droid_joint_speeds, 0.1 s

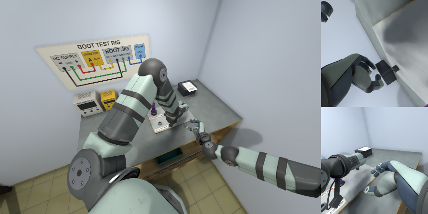R joints 98 11 53 107 -3 47 4, 492 140 84, 10 86 -51, 99 -12 0, 40, tips 13 13 104, 20 65 105, 5 66 105, -8 34 55. L joints 120 11 10 110 15 61 -74, 601 266 70, 63 66 -41, -73 69 0, 9, tips 14 -24 91, 15 -55 92, 5 -37 63, -9 -34 55. Torso joints 679. Base. Head 39 47. Camera 117 51 611, 52 43 -74, 63 -78 0

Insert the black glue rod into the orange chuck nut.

[0.00, 0.00, 0.00, 0.00, 0.00, 0.00, 0.00, 0.50, 0.000, 0.000, 0.000, 0.000, 0.000, 0.000, 0.000, 0.000, 0.000, 0.000, 0.000, 0.000, -0.10, -0.09, -0.27, -0.23, -0.37, -0.12, -0.08, 0.88, 0.000, 0.000, 0.000, 0.000, 0.000, 0.000, 0.000, 0.000, 0.000, 0.000, 0.000, 0.000, 0.000, 0.000, 0.000, 0.00, 0.00, 0.00]
